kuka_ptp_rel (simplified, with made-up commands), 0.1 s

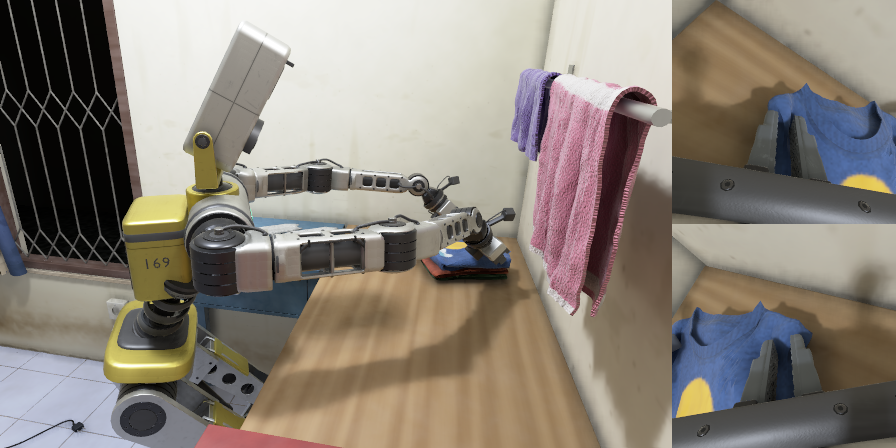R joints 89 1 -99 40 -101 35 41, 729 23 70, 69 33 -64, 23 -94 -24, 15. L joints 85 27 -88 45 -85 37 8, 748 202 67, 70 -32 -64, -22 -95 23, 14. Torso joints 248. Base. Camera 69 -918 563, 22 91 -36, 97 -24 1

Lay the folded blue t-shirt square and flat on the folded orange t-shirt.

R: PTP_REL {A1 0.05, A2 -0.14, A3 -0.03, A4 -0.01, A5 -0.08, A6 0.05, A7 0.20}
R: GRIP(8.7)
L: PTP_REL {A1 0.13, A2 0.00, A3 -0.22, A4 0.38, A5 -0.33, A6 -0.08, A7 0.66}
L: GRIP(8.6)
